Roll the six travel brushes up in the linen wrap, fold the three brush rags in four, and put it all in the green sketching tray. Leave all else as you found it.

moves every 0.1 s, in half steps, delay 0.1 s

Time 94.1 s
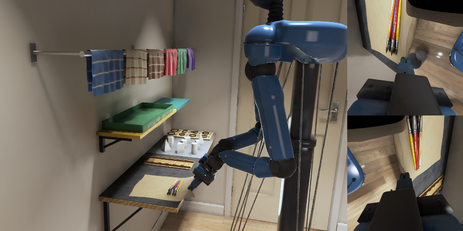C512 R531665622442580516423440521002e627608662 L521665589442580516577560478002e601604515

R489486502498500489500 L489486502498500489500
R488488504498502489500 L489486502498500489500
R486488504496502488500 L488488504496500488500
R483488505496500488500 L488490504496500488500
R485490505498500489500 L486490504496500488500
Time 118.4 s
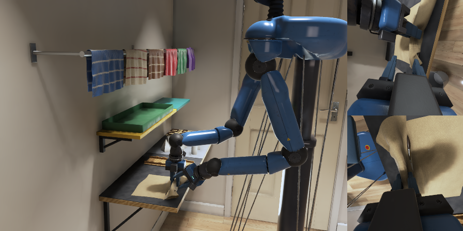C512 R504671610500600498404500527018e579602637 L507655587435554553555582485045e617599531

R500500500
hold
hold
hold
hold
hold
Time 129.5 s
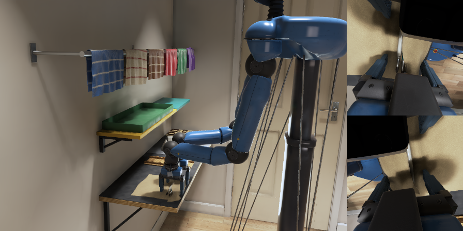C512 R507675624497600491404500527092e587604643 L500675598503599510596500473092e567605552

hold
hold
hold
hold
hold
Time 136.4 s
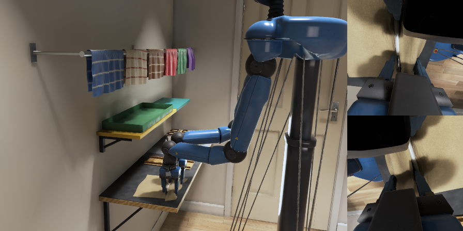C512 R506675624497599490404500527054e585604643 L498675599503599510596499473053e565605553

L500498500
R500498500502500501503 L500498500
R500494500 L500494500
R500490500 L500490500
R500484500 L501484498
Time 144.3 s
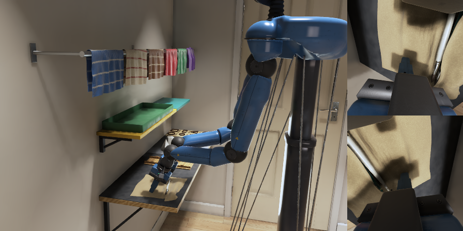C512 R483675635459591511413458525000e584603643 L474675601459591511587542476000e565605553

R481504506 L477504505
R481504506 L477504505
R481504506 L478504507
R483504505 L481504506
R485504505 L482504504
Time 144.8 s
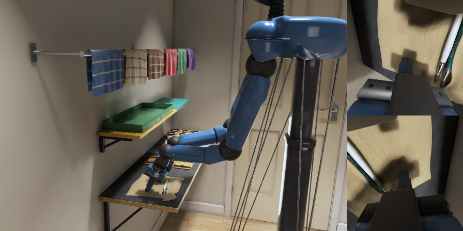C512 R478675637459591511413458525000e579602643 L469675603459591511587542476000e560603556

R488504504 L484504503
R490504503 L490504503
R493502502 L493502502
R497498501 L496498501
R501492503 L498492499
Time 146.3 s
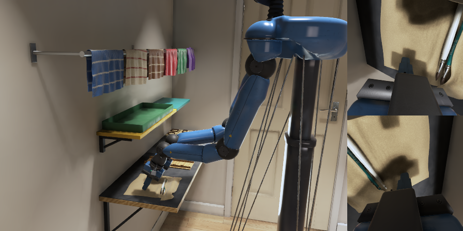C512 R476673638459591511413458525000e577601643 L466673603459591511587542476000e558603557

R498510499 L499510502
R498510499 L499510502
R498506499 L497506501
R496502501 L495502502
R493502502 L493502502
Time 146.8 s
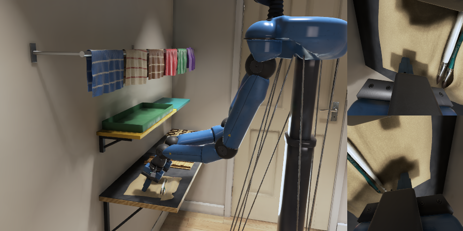C512 R475675638459590512413457525000e576601642 L465675603459591511587542476000e557602558

R490502505 L489502502
R485502505 L483502505
R483502505 L479502505
R483502505 L479502505
R483502505 L482502504
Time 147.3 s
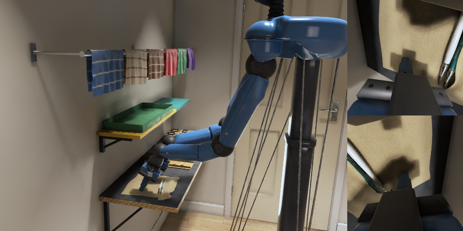C512 R472675639459590512413457525000e572599642 L461675604459591511587542476000e553601559

R486502504 L484502503
R490502505 L489502502
R492500504500498500510 L490500503500500500510
R497492501500498500506 L496492499500500500506
R502484501500500500507 L501482496502500501507
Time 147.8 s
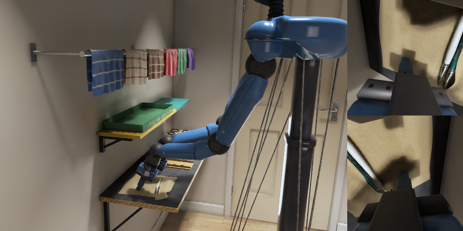C512 R469675639459591511413457524000e569598642 L458675605460591511587542475000e549599561

R506476500 L506476494
R511472500500500500509 L507474492
R511478500498504499500 L510478491498500499500
R511486500496506499506 L510486489498500499510
R513490498496510499500 L511490487499500497500
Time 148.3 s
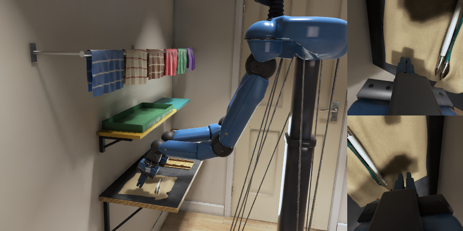C512 R471669640460591511413458526014e572599643 L460669603460591511587542476010e552601559

R518490498494516498505 L514490486499500496505
R518490496491522497500 L517490483499500496500
R521490495489524496505 L520492480498500493505
R523492495489526496500 L518492479498500493500
R523492495486530497505 L518494479498500493506
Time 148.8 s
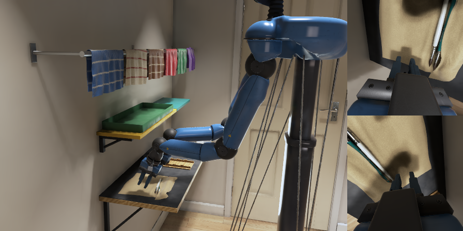C512 R476666639464593511419463545024e575601643 L464666598464593511589538475024e556602556

R520494497486532497500 L519494481496500492500
R520494497487532495505 L519494481496500492505
R521496495487530495500 L519496481499500491500
R520498497487530495506 L519498481499500491505
R516498497489528496500 L519498483496500492500
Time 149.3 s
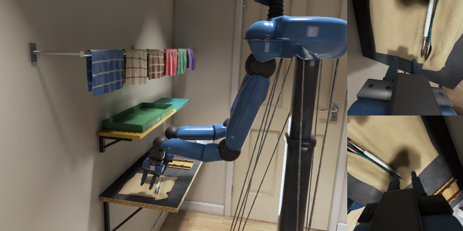C512 R482665637470595509435473571040e578602643 L470665593471595509592530474040e559603554

R511498498491526497500 L517498487496500492500
R510500497492526497500 L514500490498500493500
R509500499492528497500 L514502490499500491500
R509502499491530495500 L514504490497500490500
R509504499492530493503 L514504490497500490500
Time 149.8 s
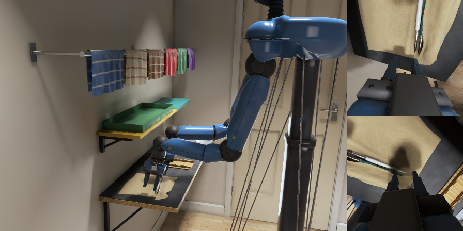C512 R485665637476597507456482588040e579602643 L474665589478597507594523474040e560604553

R509504499492532493500 L514506490497500490500
R509504499492534493500 L514506490497500490500
R507506498492534493500 L513506492497500490500
R508506496492532493500 L513506492497500490500
R507504498494532494500 L513506494497500490500
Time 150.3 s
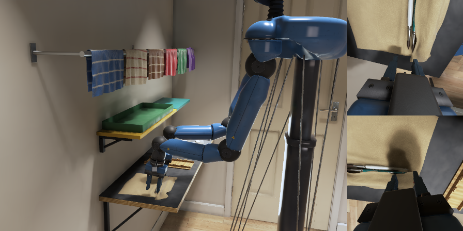C512 R488667636485599506486492599043e576601643 L478667587488599504595513473040e559604553

R507506498494532492500 L513508494497500490500
R509506499493530491500 L513508494497500490500
R507504498494528494503 L511506493497500490500
R505504498496526494500 L510506495498500493500
R505504498496522494500 L510506495498500493503
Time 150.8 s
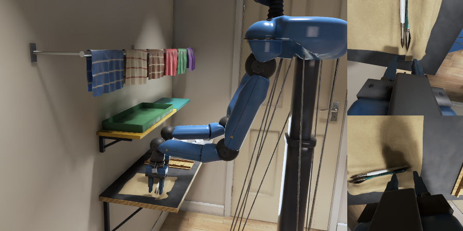C512 R490668636493600504515497599043e573600643 L481669585496600501596504473040e557603554

R504502499495516496500 L508504494
R503502499497512497500 L503502497499500497500
R500500500498508499500 L503500499
R500500500
R502500501500500500500
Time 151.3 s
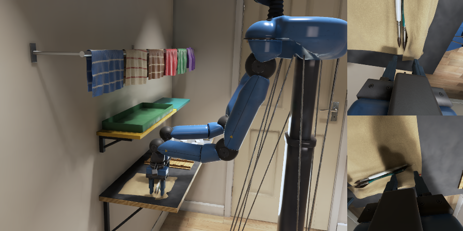C512 R490669636496600501527500596046e571599643 L483670584500600500596500473043e556603554

hold
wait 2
R501502498 L500506500501500498497
R504504495499500497500 L501512498501500498496
R506506494499500496500 L501516498
R506508494499500496500 L501518498
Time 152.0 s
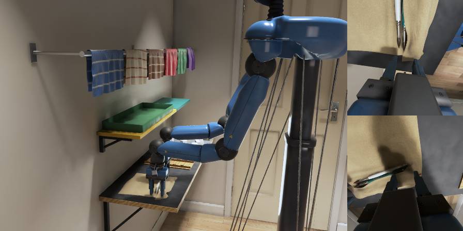C512 R491669635497600501527500596046e571599643 L483671584501600500596500473043e556603554

R506506496 L503516499500500500497
R503504497499500497500 L501512498
hold
hold
hold
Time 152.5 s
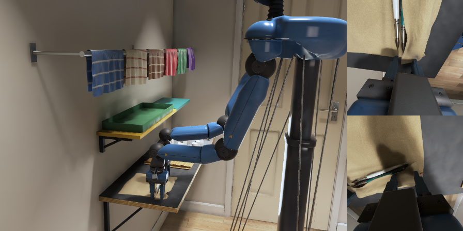C512 R492671634500600500527500596046e570598643 L483675584501600500596500473037e556603554

R503500499
R503502499
R500504500
R500504500
R500504500
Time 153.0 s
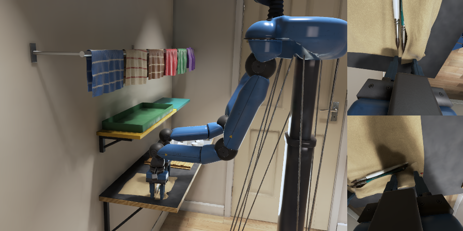C512 R492672634500600500527500596046e570598643 L483675584500600500596500473037e556603554

R500504500
R500504500 L500500500499498502500
R503506499
R503506499
R500506500
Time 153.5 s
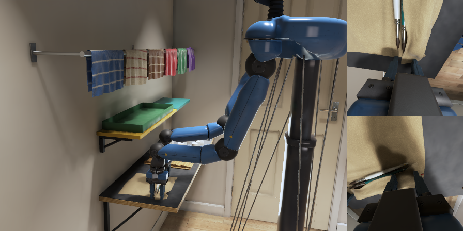C512 R492673634500600500527500596046e570598643 L483675584500600500597500474037e556603554

R500506500
R500504500 L500498500
R502504501498498499500
R502506501
R500500500500500500500
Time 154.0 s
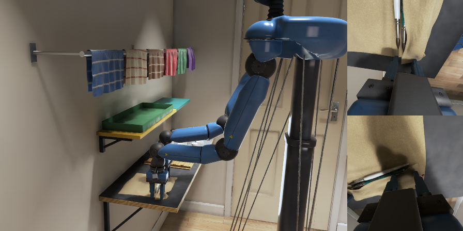C512 R492674634500600499526501597046e569598643 L483675584500600500597500474037e556603554

hold
hold
hold
hold
hold
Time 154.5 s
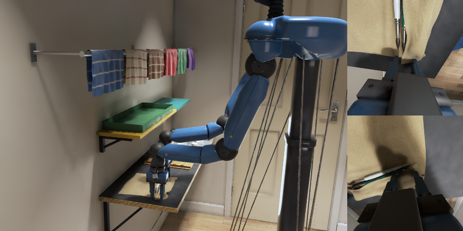C512 R492674634500600499526501596046e569598643 L483675584500600500597500474037e556603554

hold
R502500501
L500502500
hold
R500500500 L500504500
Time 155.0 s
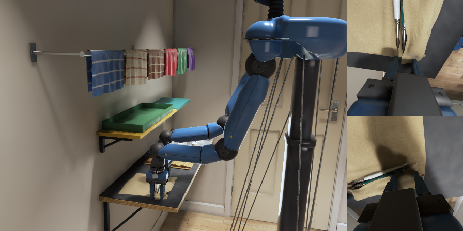C512 R492674634500600499526500596046e570598643 L483675584500600500597500474037e556603554

L500504500
L500504500
L500504500500502500500
hold
L500506500
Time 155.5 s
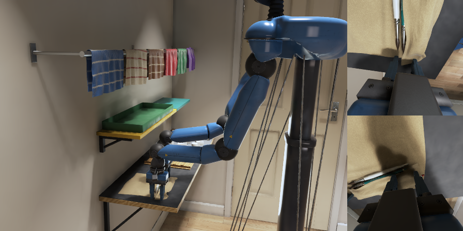C512 R492674634500600499526500596046e570598643 L483676584500600500596500473037e556603554

hold
L500500500
hold
hold
hold
hold
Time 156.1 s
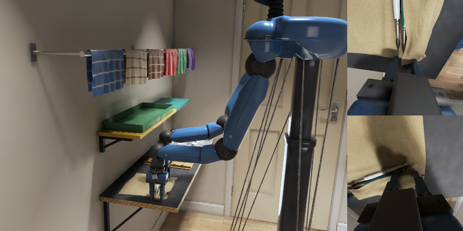C512 R492674634500600499526500596046e570598643 L483676584500600500596500473037e555603554

hold
L503502499
hold
R500502500
R500502500500500500494 L500504500500500500496
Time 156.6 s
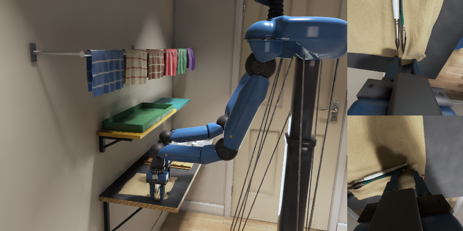C512 R492674634500600499526500596046e570598643 L483676584500600500596500473037e556603554

hold
hold
hold
hold
hold
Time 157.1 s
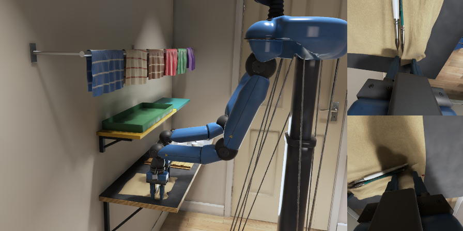C512 R492674634500600499526501596041e570598643 L483676584500600500596500473033e556603554

R500502500500500500496 L500504500500500500496
hold
hold
hold
R500500500500500500495 L500504500500500500496
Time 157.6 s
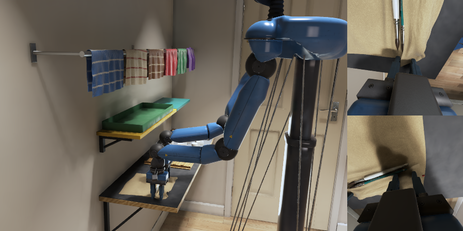C512 R492674634500600499526501596037e570598643 L483676584500600500596500473029e555603554

hold
hold
hold
R499500502502500501495 L501504498500500500496
hold
hold
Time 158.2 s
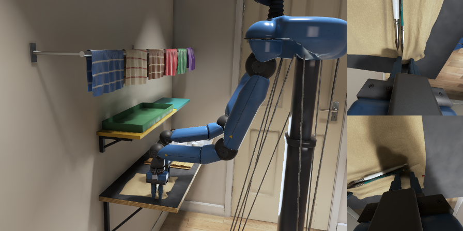C512 R492674634500600500527500596027e570598643 L483676584500600501596500473022e555603554

hold
R498500499500500500496 L500504500500500500496
hold
R500500500
hold
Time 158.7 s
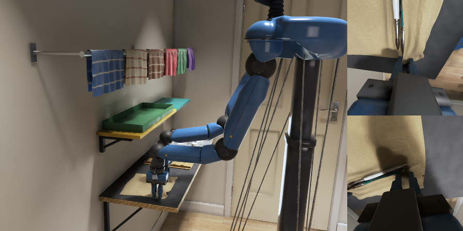C512 R492674634500600500527501596023e570598643 L483676584500600501596500473018e555603554

hold
R500500500501500498495 L501504498497500501496
hold
L500504500500500500500
hold
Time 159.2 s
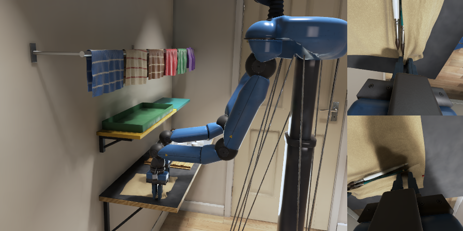C512 R492674634500600500527500596018e569598643 L483676584500600500596500473014e556603554

hold
R498500499500500500495 L500504500500500500496
hold
R500500500
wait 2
R500500500500500500497 L501504498500500500497
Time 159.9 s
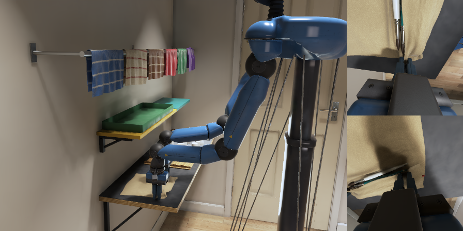C512 R492674634500600500527500596013e569598643 L483676584500600500596500473010e555603554

R500500500500500500497 L501504498500500500506
hold
hold
hold
L500504500500500500490
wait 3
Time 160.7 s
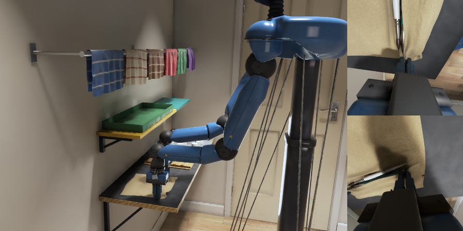C512 R492674634500600500527500596010e570598643 L483676584500600501596500473008e556603554

L501504498498500499505
L501504498498500499506
hold
hold
hold
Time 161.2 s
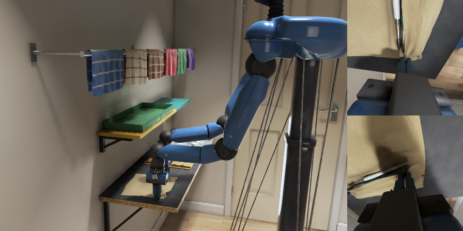C512 R492674634500600500527500596010e570598643 L483676584500600500596500473009e555602554

hold
hold
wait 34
R500500500500500500497 L502504501500500500497
hold
hold
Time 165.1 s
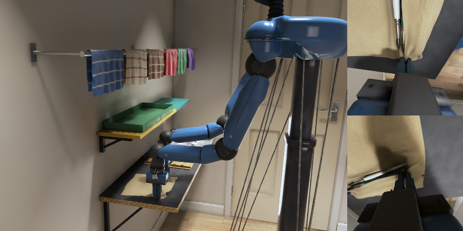C512 R492674634500600500527500596010e570598643 L483676584500600500596500473007e555603554

L501504498
R498500499500500500495
hold
R500500500
hold
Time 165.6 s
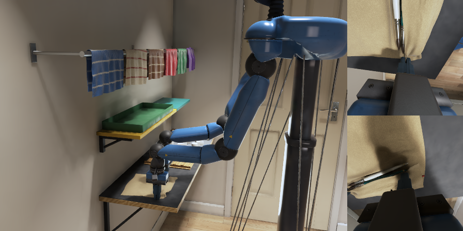C512 R492674634500600500527500596000e569598643 L483676584500600500596500473003e555603554

hold
hold
hold
hold
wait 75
R500496500500500500510 L503496499
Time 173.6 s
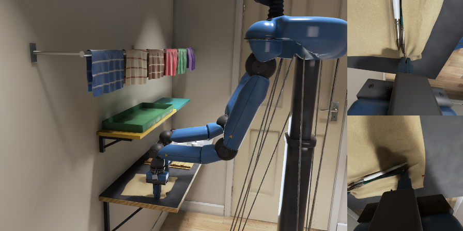C512 R492674634500600500527500596000e570598643 L483676584500600500596500473003e555603554

R498492499500500500508 L503490499
R498488499 L503484499
R500486500499500502510 L504480499500498500500
R502486501 L505480498
R500484500500500500507 L507480498
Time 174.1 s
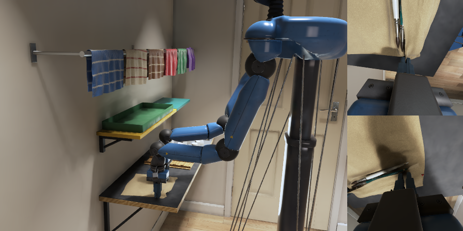C512 R492672634500600500527500596010e570598643 L483673584500600500596500473003e557603553

R500482500501496503500 L510482497501500503500
R502482501502492507508 L510482497502500507500
R504482499505486510500 L512482496502500511500
R505480498507480515508 L517482493504500514500
R504480499507478517500 L517482493505500517500
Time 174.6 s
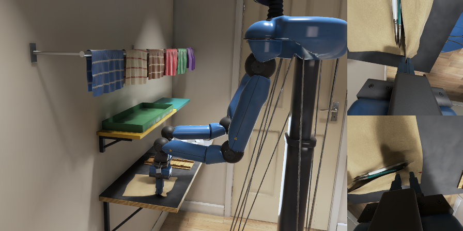C512 R492667634495600501520500598025e574600643 L486668583495600501596505474003e563605551

R504482499507478515507 L517484495504500518500
R503484499506482513500 L514488496504500514500
R503488499505486510500 L510490497503500510500
L503494497502500507500
R500500500501498503500
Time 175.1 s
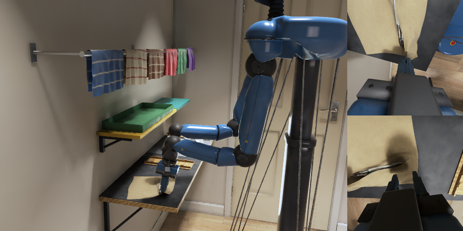C512 R493662634481598505502495600040e584603643 L490664581481598505595519474003e574607546

R500500500
hold
hold
hold
L497504503499500496500
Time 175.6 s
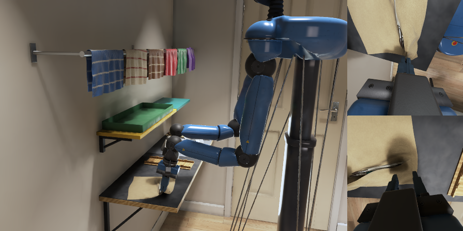C512 R493662634480598505501495600040e584604643 L490664581480598505594521474003e575607546

L494510504499500491500
L489514507497502490500
L487518508498502489500
L487518508498500489500
L490516505497500490500
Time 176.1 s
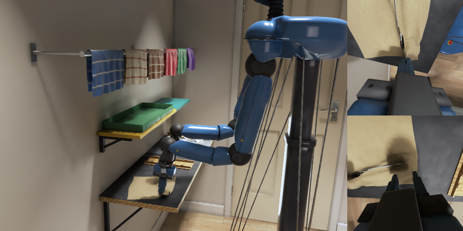C512 R493663634480598505501495600040e584604643 L487667583489599504596512473003e569606549

L492514506496500492500
L492514506498500493500
L492514506498500493500
L492516504498500493500
L492514504498500493500
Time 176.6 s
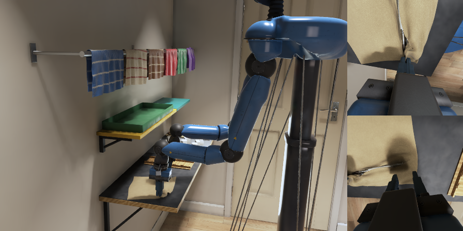C512 R493662634480598505501495600040e584604643 L485672584496600501596504473003e561604552

L492512504
L494508504499500497500
L499506502499500497506
hold
hold
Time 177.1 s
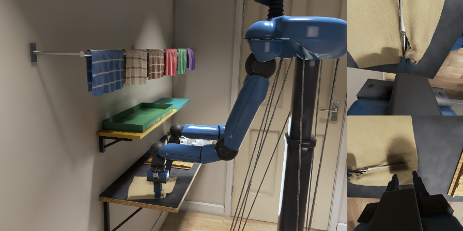C512 R493663634480598505501495600040e584604643 L484675585500600500596500473003e556603554

L498500499
L498500499500500500508
hold
L502500501500500500507
hold
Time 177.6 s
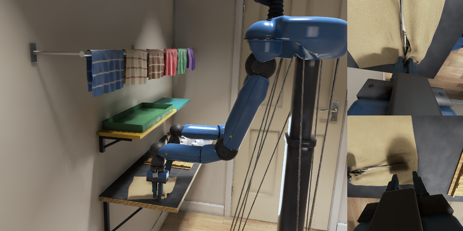C512 R493663634480598505501495600040e584604643 L483675585500600500596500473021e556603554

L500498500500500500508
hold
L501498498
L501492496502500501500
L500484494505502504500
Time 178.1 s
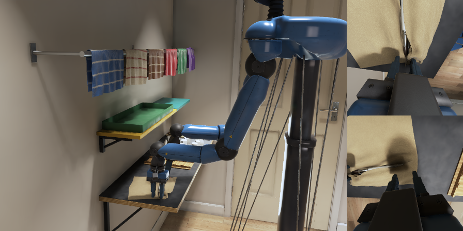C512 R493663634480598505501495600040e584604643 L483674585500600500596500473030e556603554

L498474493508502507500
L501466490510500508503
L500462489509500510500
L501462490509500510505
L501468492508500507500
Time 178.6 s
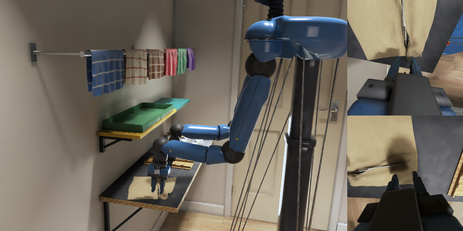C512 R493662634480598505501495600040e584604643 L483666582493599508596509473030e562605550

L500476494507500505500
L499488496
L501496498
hold
L500500500
hold
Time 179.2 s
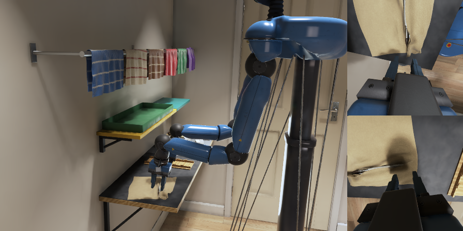C512 R493663634480598505501495600040e584604643 L483661581490599512595513473035e565605549

hold
L501510503497500497497
L502520505492500493494
L502524507486500491500
L504526508487498489492
L504526508488498492500
